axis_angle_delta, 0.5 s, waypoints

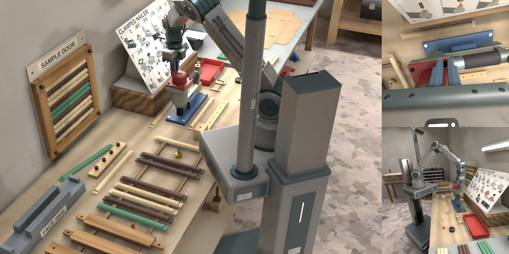R 541 197 191, 0 0 -100, 68 -73 0, 8. Base. Camera -1114 654 1179, 77 -24 -59, -31 -95 -1

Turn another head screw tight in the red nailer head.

position: 0.1 -0.2 0.0; rotation: 0.00 0.01 -1.00 37.7; gripper: 0.0
base: 0.0 0.0 0.0
